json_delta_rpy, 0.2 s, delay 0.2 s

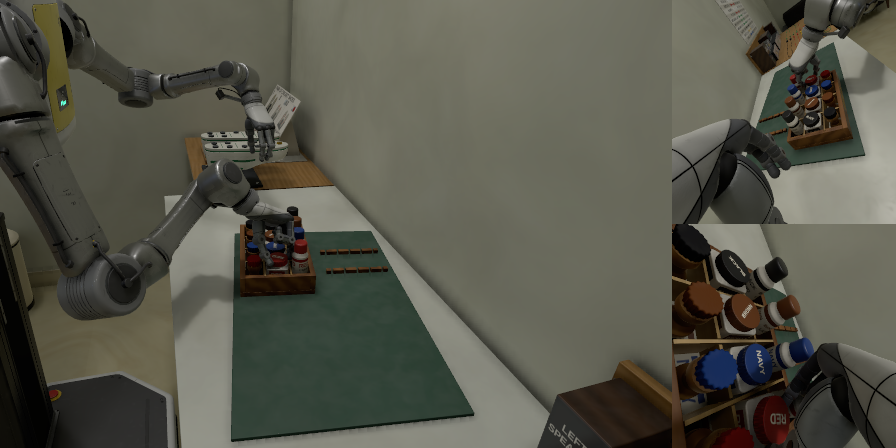R 544 -124 89, 16 -39 -91, 92 39 0, 28, tips 13 17 134, 16 74 135, 7 48 68, -11 47 60. L 573 310 211, 0 0 -100, -34 94 0, 60, tips 12 -13 134, 26 -89 136, 7 -89 135, -11 -44 71. Base. Camera 310 -1050 636, 33 84 -43, 94 -34 7

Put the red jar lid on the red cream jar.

{"right": {"grip": 0.30, "thumb": {"thumb_x": -0.4, "thumb_y": -2.5, "thumb_z": 0.0}, "index": {"index_x": 0.3, "index_y": 2.4, "index_z": 0.1}}}
